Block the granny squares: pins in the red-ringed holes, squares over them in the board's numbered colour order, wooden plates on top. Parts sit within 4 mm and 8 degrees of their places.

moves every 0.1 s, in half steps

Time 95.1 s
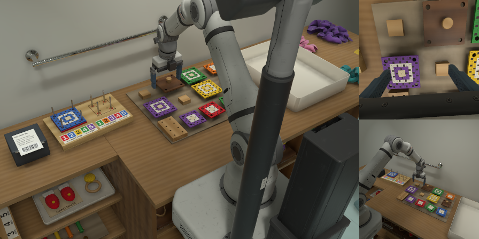C540 R495719569497600504582500557110e527606497

R607500547
R607500547
R606500546
R604504545501502498500
R602512544
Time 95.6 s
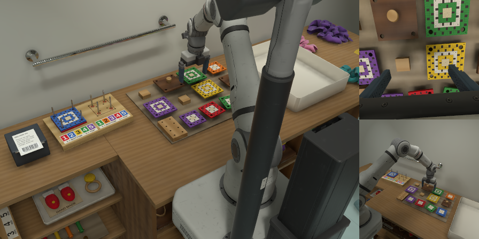C540 R520719580497600504582501557110e541608503

R587538537500502500500
R565560528
R534564516
R512550507
R502526501
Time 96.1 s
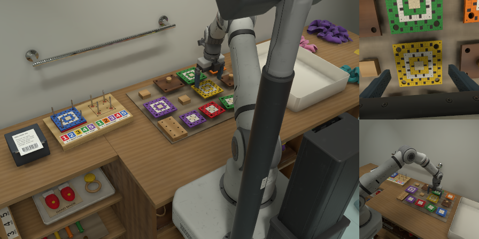C540 R537731587497600504583501556110e547617511

R500510500
hold
R499500497
hold
R500510500
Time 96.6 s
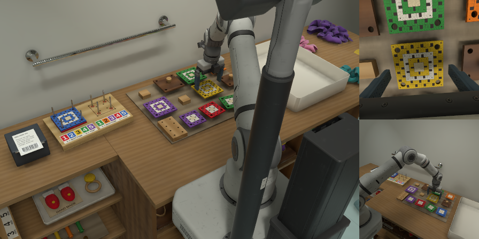C540 R537733587497600504583501556110e547618511

R499522502
R497530501
R498526499
R498516499
hold
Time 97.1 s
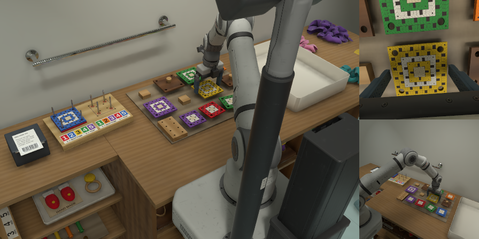C540 R536739587497600504583501556110e547621513

R500500500
R500498500500500500483
hold
R500500500
hold
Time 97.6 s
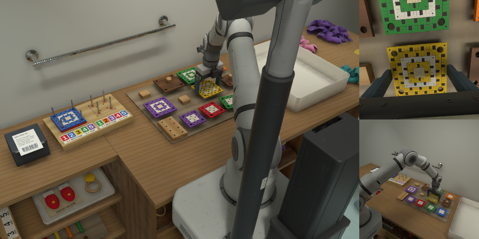C540 R536739587497600504583501556103e547621513

hold
hold
R501484498
R501462498
R497430498
R489412495
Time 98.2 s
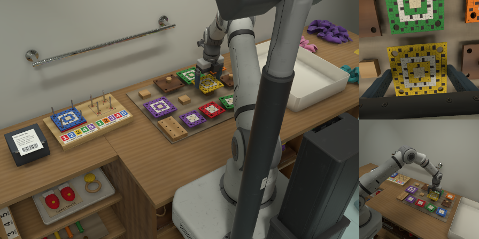C540 R536729587497600504583501556103e547617510

R463414484
R436432470
R414462461
R402486456500498500500
R396498455
